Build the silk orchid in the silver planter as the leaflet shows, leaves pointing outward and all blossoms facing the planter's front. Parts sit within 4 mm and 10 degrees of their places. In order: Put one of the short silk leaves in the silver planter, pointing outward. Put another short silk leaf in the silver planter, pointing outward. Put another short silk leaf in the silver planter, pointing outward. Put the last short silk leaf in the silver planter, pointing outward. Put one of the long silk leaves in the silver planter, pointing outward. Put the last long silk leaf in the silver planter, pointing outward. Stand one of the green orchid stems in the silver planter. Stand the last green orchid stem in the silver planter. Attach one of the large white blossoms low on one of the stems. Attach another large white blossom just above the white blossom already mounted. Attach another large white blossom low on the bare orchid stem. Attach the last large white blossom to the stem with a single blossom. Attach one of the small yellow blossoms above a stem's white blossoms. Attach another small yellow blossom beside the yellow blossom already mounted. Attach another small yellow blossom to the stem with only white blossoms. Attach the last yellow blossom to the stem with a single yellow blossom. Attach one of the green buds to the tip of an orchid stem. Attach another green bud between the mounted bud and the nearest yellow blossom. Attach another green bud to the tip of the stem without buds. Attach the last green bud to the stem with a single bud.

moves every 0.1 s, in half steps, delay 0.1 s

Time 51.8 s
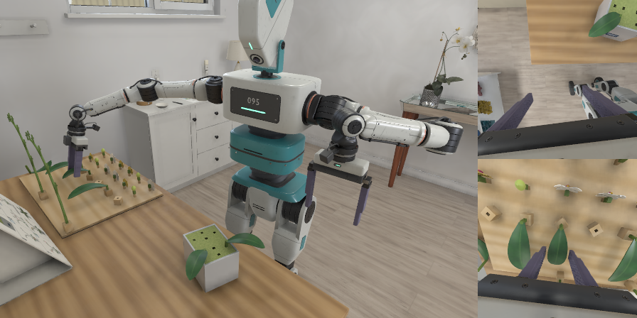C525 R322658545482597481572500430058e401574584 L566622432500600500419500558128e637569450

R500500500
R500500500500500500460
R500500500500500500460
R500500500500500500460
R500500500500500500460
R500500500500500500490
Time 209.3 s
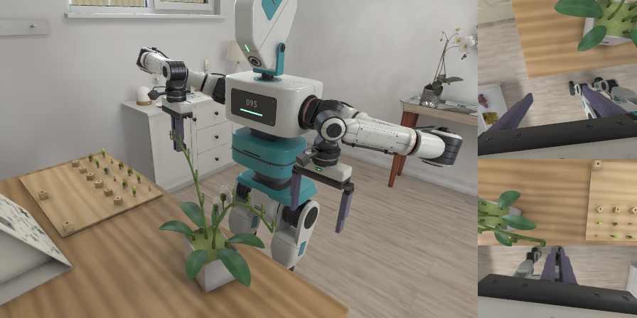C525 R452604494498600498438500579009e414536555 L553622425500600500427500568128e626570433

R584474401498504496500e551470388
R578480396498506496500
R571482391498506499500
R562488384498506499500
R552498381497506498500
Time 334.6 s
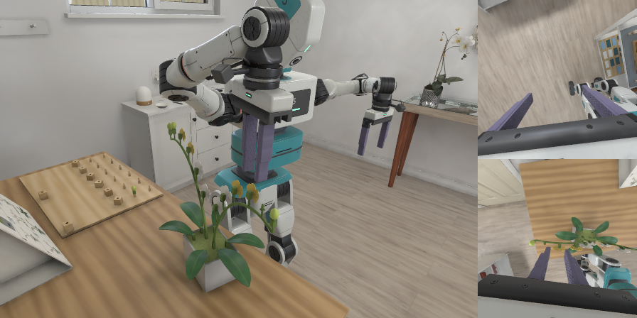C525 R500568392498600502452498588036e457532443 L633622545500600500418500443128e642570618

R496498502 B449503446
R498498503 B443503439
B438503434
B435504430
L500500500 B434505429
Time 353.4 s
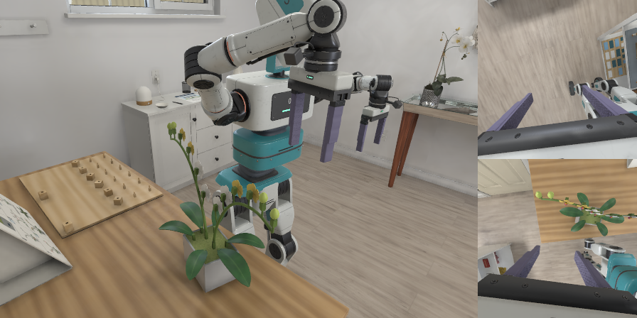C525 R538564407499600500447500585089e478525440 L637622555500600500423500436128e639570628

hold
hold
hold
hold
hold
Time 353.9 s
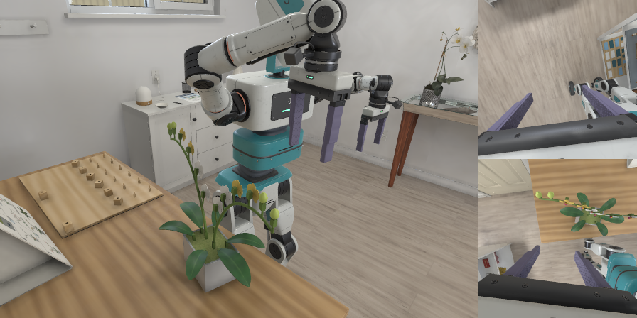C525 R538564407499600500447500585089e478525440 L637622555500600500423500436128e639570628

done
